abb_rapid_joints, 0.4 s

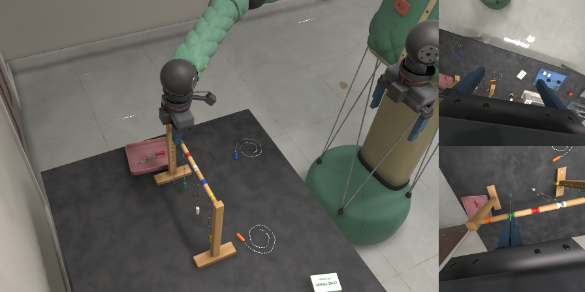R joints 90 6 -86 47 -95 90 -135, 1036 44 266, 5 0 -100, 7 100 0, 1. L joints 120 67 -102 118 -73 99 -129, 638 376 449, 0 0 -100, 0 100 0, 110. Torso joints 710. Camera 1383 794 1145, -37 -57 -74, -86 50 4
T_ROB_R: MoveAbsJ [90.1,5.9,-86.4,47.1,-94.7,89.8,-135.0], vmax, fine, tool0;
T_ROB_R: g_MoveTo 0.8;
T_ROB_L: MoveAbsJ [120.0,67.2,-101.5,117.5,-72.8,98.9,-129.5], vmax, fine, tool0;
T_ROB_L: g_MoveTo 110.0;
Set_torso [710.5];

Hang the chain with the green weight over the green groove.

T_ROB_R: MoveAbsJ [90.1,5.7,-86.5,46.8,-94.7,89.9,-134.8], vmax, fine, tool0;
T_ROB_R: g_MoveTo 11.8;
